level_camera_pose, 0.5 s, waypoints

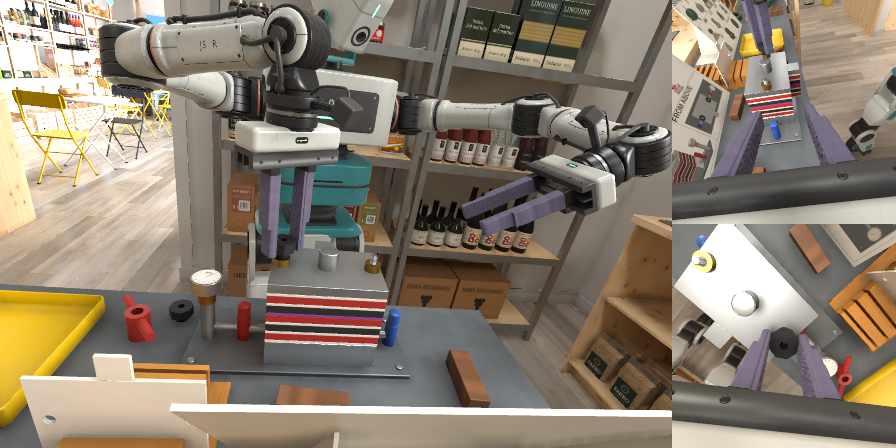R -48 224 431, 0 100 0, -75 0 -66, 35. L 251 172 494, -86 50 -7, -8 0 100, 56. Base. Camera 1265, 5 39 92, 99 -12 0
R488556358500600500425500434035 L563543373414550493492500600056 B500500500

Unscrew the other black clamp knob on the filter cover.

R488556358500600500415500447048 L563543374
